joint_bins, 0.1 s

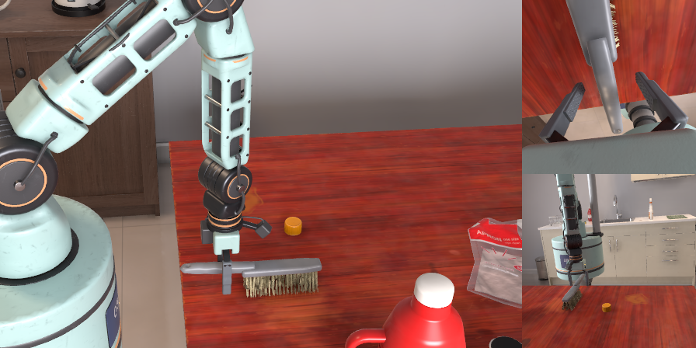R joints -19 48 0 132 -13 0 32, 374 119 49, 0 0 -100, 0 -100 0, 80. Torso joints 185. Camera 249 -995 1045, 14 82 -56, 99 -15 3

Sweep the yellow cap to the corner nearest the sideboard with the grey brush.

128 128 128 128 128 128 128 255 128
